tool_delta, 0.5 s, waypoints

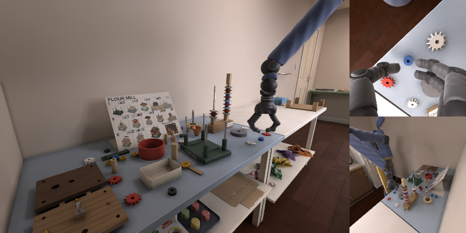R 502 322 862, 0 100 0, -99 0 11, 32, tips 0 -28 158, 15 27 160, -15 27 160. Base. Camera 376, 0 25 97, 100 1 0

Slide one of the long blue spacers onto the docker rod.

R500500508500500500502t500499500i500501500m500501500 B500500500
